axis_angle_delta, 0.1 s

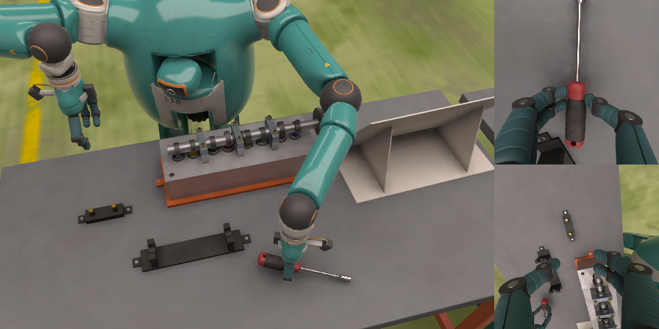R 377 -203 287, 0 0 -100, -100 1 0, 49, tips 0 -33 145, 12 33 146, -12 33 146. L 601 233 35, 0 0 -100, 97 -25 0, 21, tips 0 19 144, 12 -19 145, -12 -20 145. Base. Camera 1051 114 991, -62 3 -78, 6 100 -1

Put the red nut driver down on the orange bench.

right position: 0.0 0.0 0.0; gripper: 4.9; thumb: 0.0 0.0 0.0; middle: 0.0 0.1 0.0
left position: 0.0 0.0 -1.1; rotation: 0.76 -0.65 -0.02 0.5; gripper: 0.6; thumb: 0.0 -1.5 -0.6; index: 0.0 1.2 -0.4; middle: 0.0 1.3 -0.4
base: 0.0 0.0 0.0
